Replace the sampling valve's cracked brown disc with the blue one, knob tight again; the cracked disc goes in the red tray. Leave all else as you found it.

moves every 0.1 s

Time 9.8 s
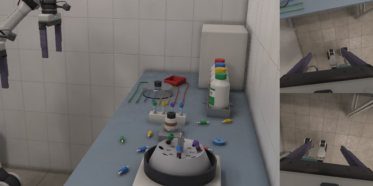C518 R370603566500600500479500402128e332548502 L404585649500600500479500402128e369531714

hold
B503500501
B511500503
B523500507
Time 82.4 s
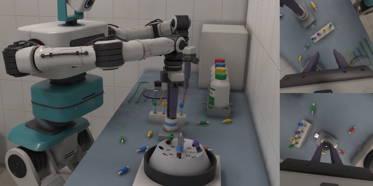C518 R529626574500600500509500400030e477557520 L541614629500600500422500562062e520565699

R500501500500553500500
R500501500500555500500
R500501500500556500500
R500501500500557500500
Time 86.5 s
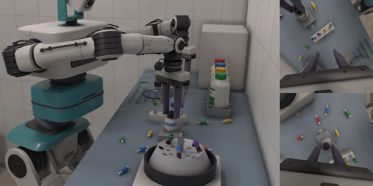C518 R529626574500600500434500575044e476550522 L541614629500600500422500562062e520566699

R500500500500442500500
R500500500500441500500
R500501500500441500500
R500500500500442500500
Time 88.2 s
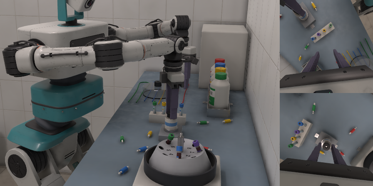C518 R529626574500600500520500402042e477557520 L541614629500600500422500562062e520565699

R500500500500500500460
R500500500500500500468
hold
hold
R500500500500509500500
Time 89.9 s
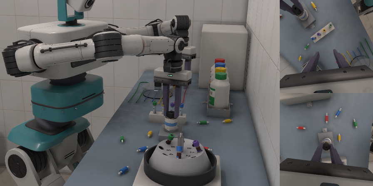C518 R529626574500600500416500555030e476551522 L541614629500600500422500562062e520565699

R500500500500557500500
R500500500500557500500
R500500500500556500500
R500500500500556500500
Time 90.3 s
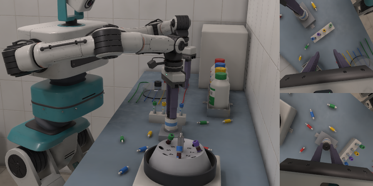C518 R529626574500600500486500599030e476549522 L541614629500600500422500562062e520565699

R500500500500556500500e498489504
R500500500500556500500
R500500500500556500500
R500500500500556500500
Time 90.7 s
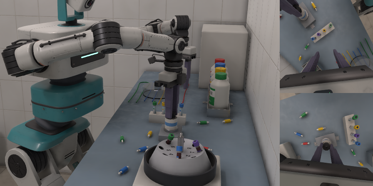C518 R529627574500600500565500576030e475545524 L541614629500600500422500562062e520565699

R500500500500556500500
R500500500500553500500
R500500500500548500500
R500500500500534500500
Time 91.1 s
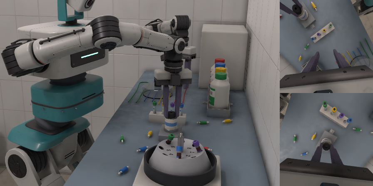C518 R529627574500600500599500511030e474541526 L541614629500600500422500562062e520565699

R500500500500516500500
hold
hold
R500500500500499500514
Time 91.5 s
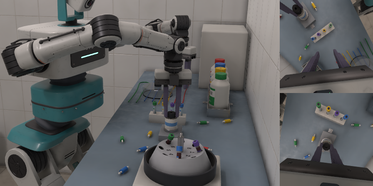C518 R529627574500600500600500504030e474541526 L541614629500600500422500562062e520565699

hold
hold
hold
hold
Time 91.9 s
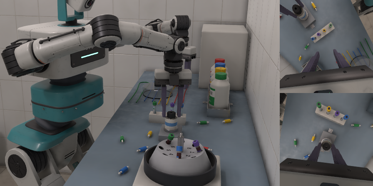C518 R529627574500600500600500504044e474541526 L541614629500600500422500562062e520565699

hold
R500500500500497500500
R500500500500482500500
R500500500500465500500
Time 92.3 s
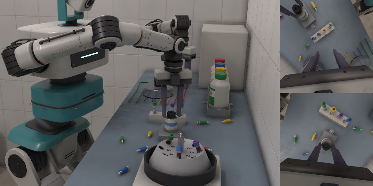C518 R529627574499600500597500523044e474541526 L541614629500600500422500562062e520565699

R500500500500452500500
R500500500500445500500
R500500500500442499500
R500500500500441499500
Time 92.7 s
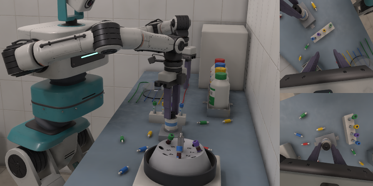C518 R529626574500600500549500587044e475545524 L541614629500600500422500562062e520565699

R500500500500441500500
R500500500500442500500
R500501500500442500500
R500500500500442500500
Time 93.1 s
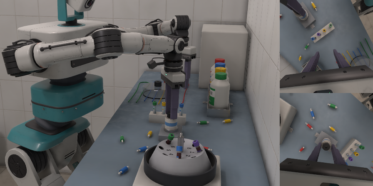C518 R529627574500600500464500593044e476549522 L541614629500600500422500562062e520565699

R500500500500442500500
R501500500500442500500
R500500500500441500500
R500500500500441500500e500502499
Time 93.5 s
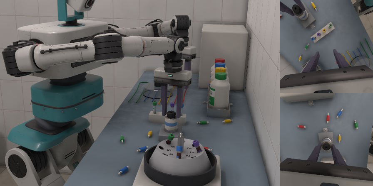C518 R529627574500600500405500531044e476552521 L541614629500600500422500562062e520565699

R500500500500442500500
R500500500500442500500
R500500500500442500500
R500500500500441500500
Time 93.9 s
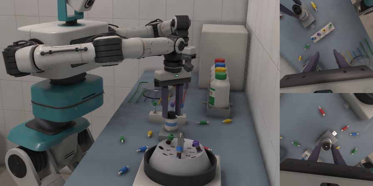C518 R529627574500600500416500446044e476554520 L541614629500600500422500562062e520565699

R500500500500441500500
R500500500500443500500
R499501500500448500500
R500500500500456500500
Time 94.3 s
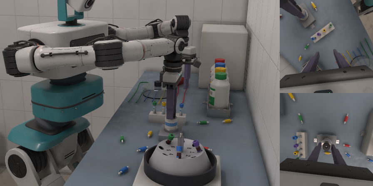C518 R529627574500600501481501402044e476556520 L541614629500600500422500562062e520565699

R500500500500474500500
hold
R500500500499499500500
hold
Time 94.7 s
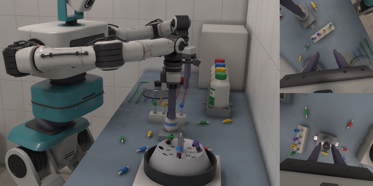C518 R529627574500600500496500400044e477557520 L541614629500600500422500562062e520565699

R500500500500500500500
R500500500500500500460
R500500500500500500460
R500500500500500500460
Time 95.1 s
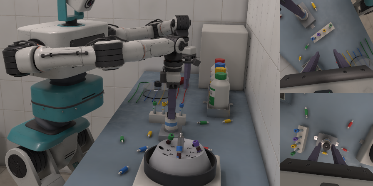C518 R529627574500600500496500400043e477557520 L541614629500600500422500562062e520565699

R500500500
R500500500500500500466
hold
R500500500500503500500
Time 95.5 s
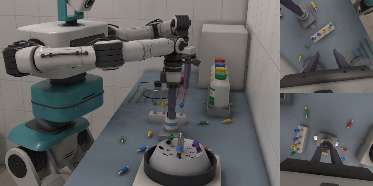C518 R529627574500600500496500400030e477557520 L541614629500600500422500562062e520565699

R500500500500518500500
R500500500500535500500
R500500500500547500500
R500500500500553500500
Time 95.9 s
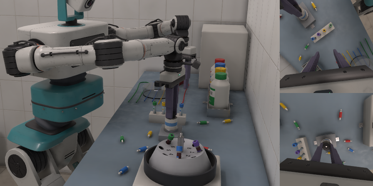C518 R529627574500600500444500417030e477556520 L541614629500600500422500562062e520565699

R500500500500555500500
R500500500500556500500e499493501
R500500500500556500500
R500500500500556500500
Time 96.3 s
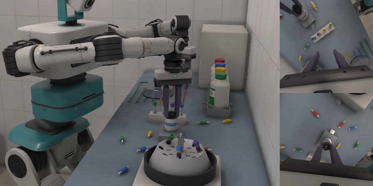C518 R529627574500600500401500487030e476554521 L541614629500600500422500562062e520565699

R500500500500556500500
R500500500500556500500
R500500500500556500500
R500500500500556500500
